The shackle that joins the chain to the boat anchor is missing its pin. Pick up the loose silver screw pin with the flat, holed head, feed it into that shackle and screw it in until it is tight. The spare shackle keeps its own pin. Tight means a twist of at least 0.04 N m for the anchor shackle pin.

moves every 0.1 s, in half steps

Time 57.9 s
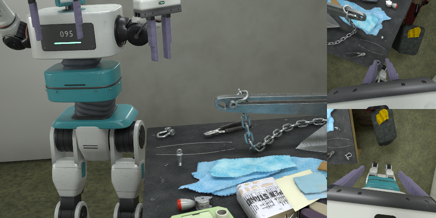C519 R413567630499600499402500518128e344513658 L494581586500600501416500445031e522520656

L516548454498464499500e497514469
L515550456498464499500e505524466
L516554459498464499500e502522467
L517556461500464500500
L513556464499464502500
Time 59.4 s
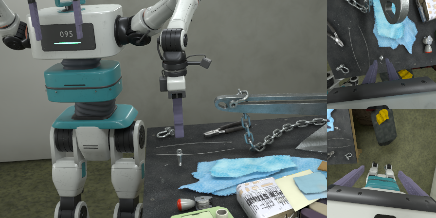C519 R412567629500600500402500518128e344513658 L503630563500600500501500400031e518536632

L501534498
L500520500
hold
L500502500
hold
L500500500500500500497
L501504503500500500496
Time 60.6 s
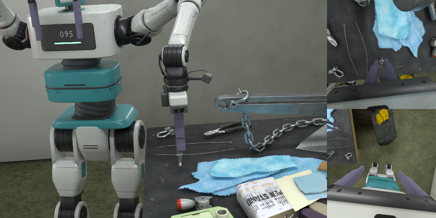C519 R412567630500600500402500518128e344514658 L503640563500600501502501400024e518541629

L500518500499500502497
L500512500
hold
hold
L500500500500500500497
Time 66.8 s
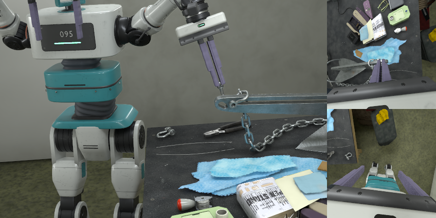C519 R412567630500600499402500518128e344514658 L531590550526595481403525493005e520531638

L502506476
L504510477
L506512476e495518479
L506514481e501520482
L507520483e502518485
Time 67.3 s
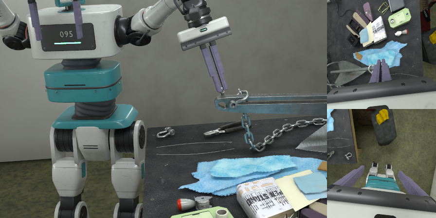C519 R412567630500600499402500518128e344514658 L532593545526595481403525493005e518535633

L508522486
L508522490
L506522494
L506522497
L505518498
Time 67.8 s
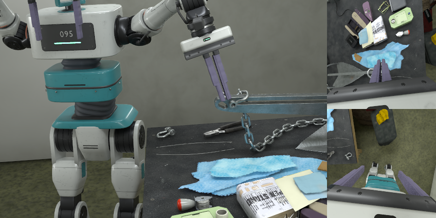C519 R412567630500600500402500518128e344513657 L534598542526594480403525493005e518537631

L503512499
L503508499503500495500
L502502496504502489500
L505498491503506479500
L508496486505508471500
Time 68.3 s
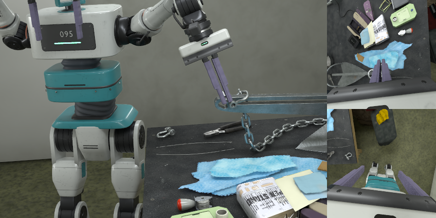C519 R412567629500600500402500518128e344514657 L535599541534592482406534495005e515537629

L510498485507508467500e472506476
L512502486506508464500e476510473
L514506487507508463500e474510477
L514504487507508463500e476514478
L512506486506508464500e476516478
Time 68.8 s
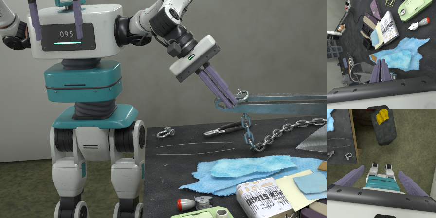C519 R412567630500600500402500518128e344513657 L538600537562577484423563505005e508539622

L514508487508508465500e478518478
L514506487507508467500e482522479
L511506488506508469500e483520481
L508506493504506477500e487514486
L506502497502502485500e493510492
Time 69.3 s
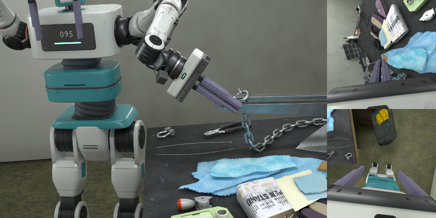C519 R412567630500600500402500518128e344514658 L542602534580557483445582514005e503544617

L503500499501502494500
hold
L500500500
hold
hold
L499504502
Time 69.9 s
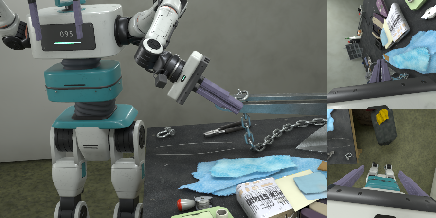C519 R412567630500600500402500518128e344513657 L542602534582555482447584515005e503545617

L501508503501498498500
L502516505503496499500
L499522506
L499522506503498499500
L500520509
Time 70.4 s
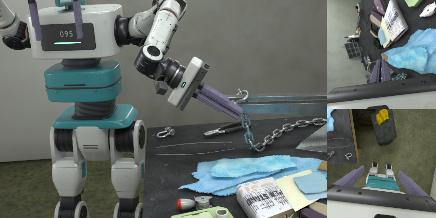C519 R412567630500600500402500518128e344513657 L542606535582554485447584515005e502547616

L498514508502498501500
L499508506
hold
hold
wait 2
L501498503
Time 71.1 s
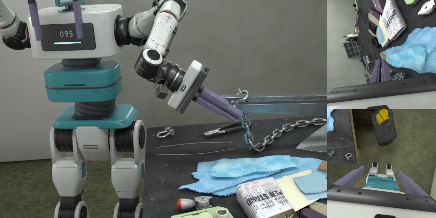C519 R412567630500600500402500518128e344513657 L542608537582555486447583515005e502547616

L500498504
L499498506
L500498504
L500498504
hold
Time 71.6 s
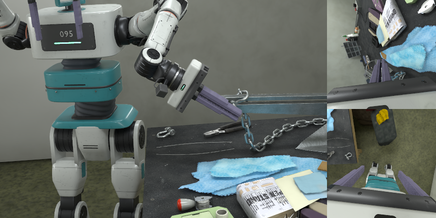C519 R412567630500600500402500518128e344513657 L542608538582555486447583515005e503546616

L500500500
hold
hold
L499500502
L498500504
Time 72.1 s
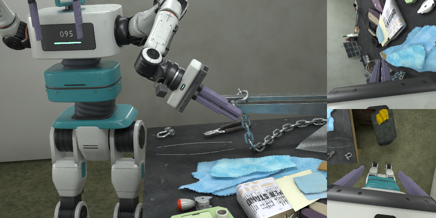C519 R412567630500600500402500518128e344513657 L541608538582555486447583515005e503546616

L499498506
L498498508
L500498509e509498505
L500498509e509498505
L499496511e507496504
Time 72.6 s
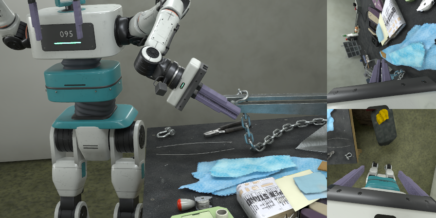C519 R412567630500600500402500518128e344513657 L541607540582555486447583515005e505545618

L497496510e506494506
L498498508e504494505
L500498509e504494505
L500498509e507498504
L500498509
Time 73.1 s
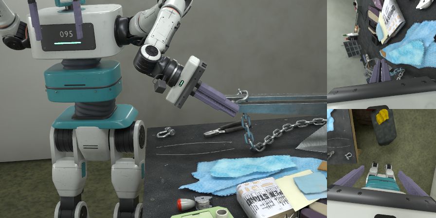C519 R412567630500600500402500518128e344514657 L541607543582555486447583516005e506544619

L499498506
hold
L499500502
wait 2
L499500502500500500540
L499500502500500500540
L499500502500500500540
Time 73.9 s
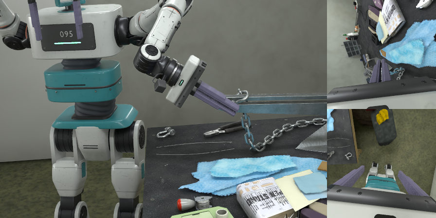C519 R412567630500600500402500518128e344513657 L541607543582555486447583515005e507543620

L499500502500500500540
L499500502500500500540
L499500502500500500539
L500500500
hold
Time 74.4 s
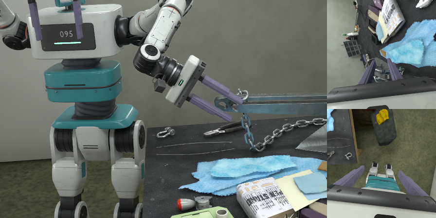C519 R412567630500600500402500518128e344513657 L541607544583555486447584515053e507543620

hold
hold
L509500500502494501500
L528502504508486502500
L541504504511482501500
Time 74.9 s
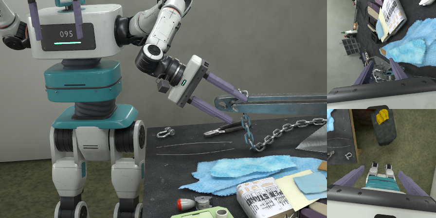C519 R412567630500600499402500518128e344513657 L543607544583556492446583515061e506545618

L544504504511480501500
L547512506508484502500
L553528504504492502500
L548526504e504512497
L527510501
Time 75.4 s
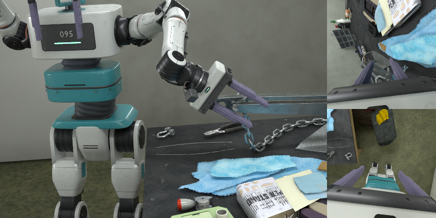C519 R413567630500600499402500518128e344513658 L557612545582557505443581513061e503553614

L497488496
L476476498
L464468499e494484503
L459464500e496488503
L458464502e497492501
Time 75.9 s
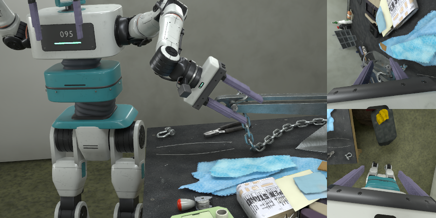C519 R413567629499600500402500518128e344513657 L551607545582557505443581513061e502550615

L456464501e497496501
L465474501e498500499
L481490501
L507512504
L537532504
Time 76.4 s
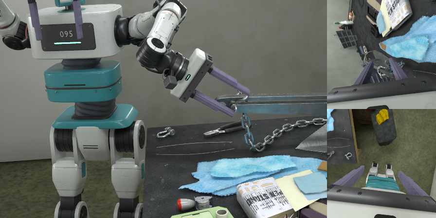C519 R412567630500600500402500518128e344513657 L545603545582557504443581513061e502550615

L557544504
L563546503e509510500
L549532502e496500498
L523506499
L496488498
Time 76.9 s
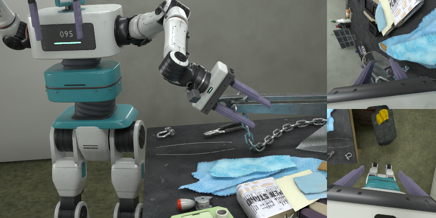C519 R412567630500600500402500518128e344513657 L557611545582557505443581513061e504552615

L476478498
L463468498
L459464500e492486502
L459464500e497492501
L459466500e497496501
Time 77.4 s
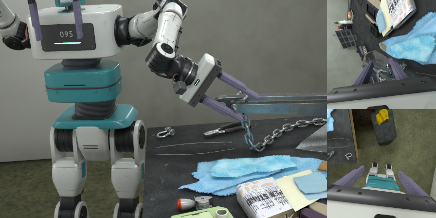C519 R412567629499600500402500518128e344514657 L548605545582557504443581513061e502549615

L467474502e498498499
L480490503e498502499
L507510504
L537532504
L555546503
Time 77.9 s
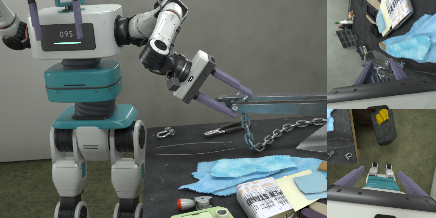C519 R412567630500600500402500518128e344514657 L547605545582557504443581513061e503551615

L563546503e515516502
L549530502e503504499
L525508500
L496490498
L476478498
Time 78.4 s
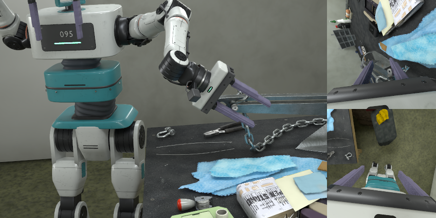C519 R412567630500600500402500518128e344514657 L557611546582557505443581513061e505552615

L462468499
L457464499
L458464502e491488500
L459466500e497496501
L468476500e498498499
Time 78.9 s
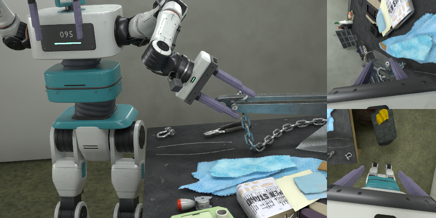C519 R412567629499600500402500518128e344514657 L546603545582557504443581513061e502549615

L481490501e498500499
L505510503
L537532504
L557546504
L563546503
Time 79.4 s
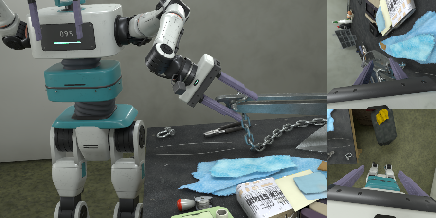C519 R412567630500600500402500518128e344513657 L551607546582557505443581513061e505551615

L549530502e509510500
L525510500
L496488498
L476476498
L463468498
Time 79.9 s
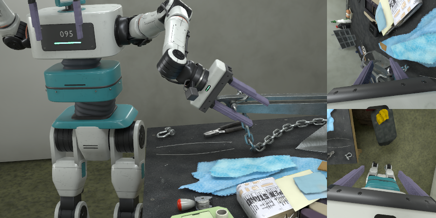C519 R413567629499600500402500518128e344513657 L555609546582557505443581513061e505552615

L456464501
L456464501
L461466501e491490500
L468476500e497500501
L480490503
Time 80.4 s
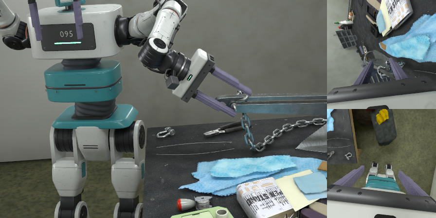C519 R412567629499600500402500518128e344514657 L544602545582557504443581513061e502548615

L505510503
L535532503
L558546502
L564546504
L548530504
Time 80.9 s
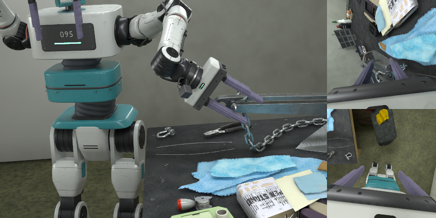C519 R412567630500600500402500518128e344514658 L554610546582557505443581513061e506552616

L525508500
L499490497
L476478498
L462468499
L457464499
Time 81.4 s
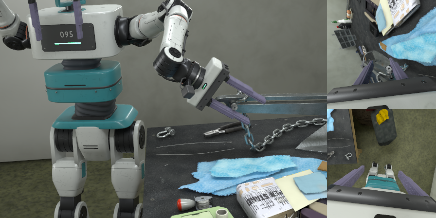C519 R413567629499600500402500518128e344514657 L553608546582557504443581513061e505551616

L457466499
L459468500
L466476499
L481490501e496500498
L492502502
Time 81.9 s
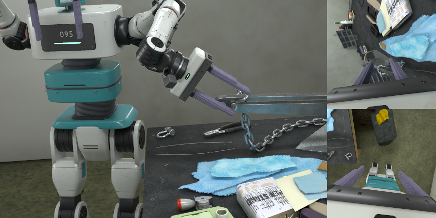C519 R412567630500600500402500518128e344514657 L543601546582557504443581513061e501548615

hold
hold
hold
hold
L525518500
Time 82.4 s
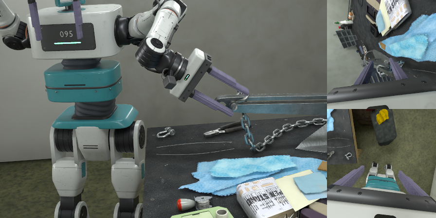C519 R412567630500600500402500518128e344514657 L544602546582557504443581513061e502548615

L552538501
L564546504502500501500
L560540503
L538518501
L512498500
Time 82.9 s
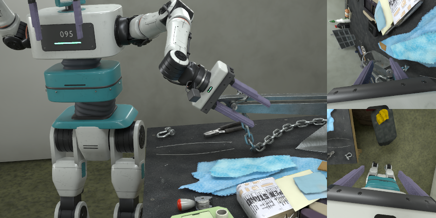C519 R412567630500600500402500518128e344514657 L557611546582557505443581514061e507554615

L485482498
L467472498
L460466498
L457466499
L457466499
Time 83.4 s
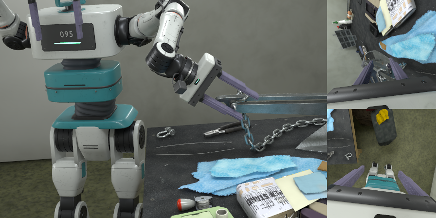C519 R412567629499600500402500518128e344514657 L548605546582557505443581514061e503550615

L460470498e488492498
L472482501
L492500502
L523524504
L550542505
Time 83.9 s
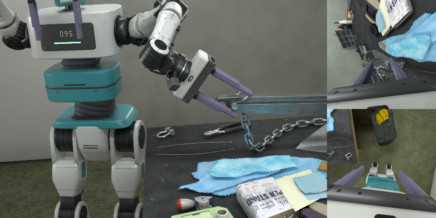C519 R412567630500600499402500518128e344513657 L547605546582557505443581514061e503549615

L562546504
L558540502
L537520500e506508501
L512500500
L485480498
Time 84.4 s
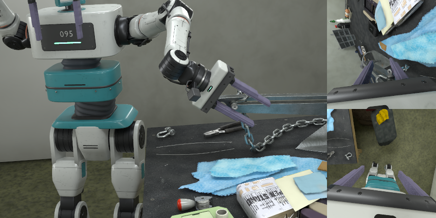C519 R412567629500600500402500518128e344513657 L557611546582557505443581514061e506553615

L467472498
L458466497
L458466497
L457466499
L462470499e492496498
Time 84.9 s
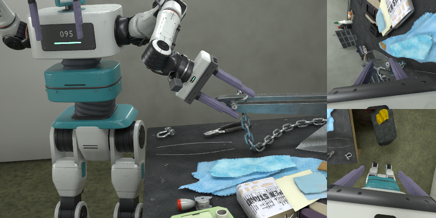C519 R412567629500600500402500518128e344513657 L546603546582557505443581514061e502548615

L474484502e501504498
L489500503
L496504503
hold
hold
